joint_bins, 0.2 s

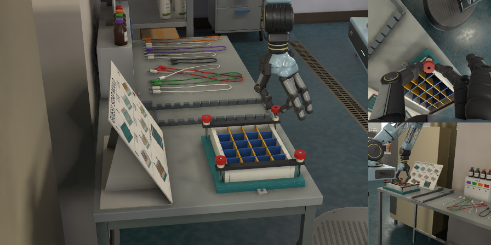R joints 16 43 52 136 -65 33 -59, 436 218 1005, -4 3 -100, -84 54 5, 25, tips 0 -27 175, 30 96 176, 0 22 178, -30 101 174. Torso joints 660. Base. Camera 571 1829 1736, 9 -89 -44, -100 -9 -2

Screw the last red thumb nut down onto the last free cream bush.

127 129 126 128 126 127 129 18 128 128 128 128 128 128 128 128 128 128 128 128 128 128 128 128
